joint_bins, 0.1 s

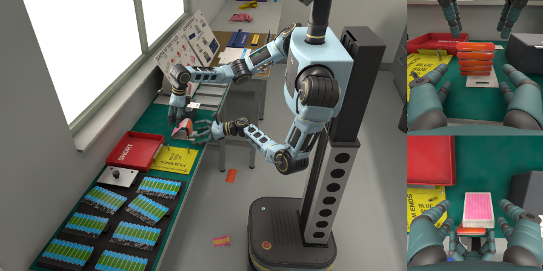R joints 51 4 -41 70 28 -101 133, 577 -67 899, 16 -2 -99, -11 -99 0, 82, tips 18 -50 131, 19 49 131, -19 49 131, -19 -49 131. L joints 7 4 -60 88 -67 -53 173, 491 -48 834, 96 -10 -24, -11 -99 0, 92, tips 19 54 131, 19 -54 131, -19 -53 131, -19 54 131. Torso joints 713. Base. Camera 335 1083 1675, 9 -79 -60, -100 -8 -3

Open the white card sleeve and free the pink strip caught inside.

128 128 128 128 128 128 128 188 128 128 128 128 128 128 128 128 128 128 128 128 128 128 128 128 128 128 128 211 128 128 128 128 128 128 128 128 128 128 128 128 128 128 128 128
